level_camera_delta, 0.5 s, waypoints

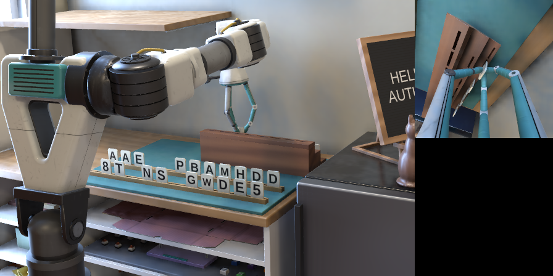R 72 533 1978, 8 99 -7, 55 2 84, 0, tips 0 -8 199, 4 3 199, -5 3 198. Base. Camera 615, -1 27 96, 100 5 0

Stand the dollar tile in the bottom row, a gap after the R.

R500503501500500500513t500518493i488483492m511486494 B500500500
